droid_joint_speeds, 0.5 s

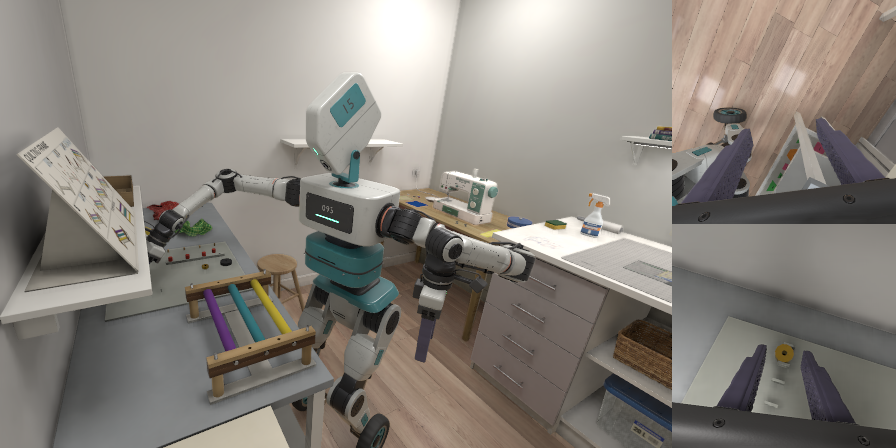R joints 96 71 -113 89 -116 40 45, 612 -490 65, 63 -12 -77, -18 -98 0, 44. L joints 123 97 -103 120 -83 109 -51, 301 451 173, 0 0 -100, 97 26 0, 80. Torso joints 323. Base. Camera 965 675 709, -74 -58 -35, -63 77 7

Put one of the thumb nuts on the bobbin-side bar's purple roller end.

[-0.01, -0.03, 0.01, -0.07, 0.06, -0.01, -0.06, 0.65, 0.00, 0.00, 0.00, 0.00, 0.00, 0.00, 0.00, 0.37, 0.000, 0.000, 0.000, 0.000]
